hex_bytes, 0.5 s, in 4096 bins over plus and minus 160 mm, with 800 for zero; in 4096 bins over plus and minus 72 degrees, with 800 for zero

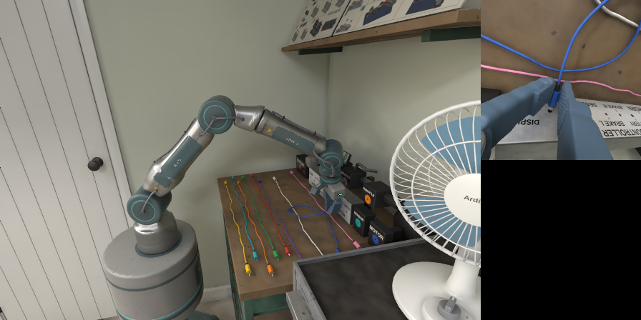R 298 528 843, 13 95 28, -19 -26 95, 11. Base. Camera 568, -3 35 94, 100 7 0

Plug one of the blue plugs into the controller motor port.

7977FF7EE800800800E66800800800
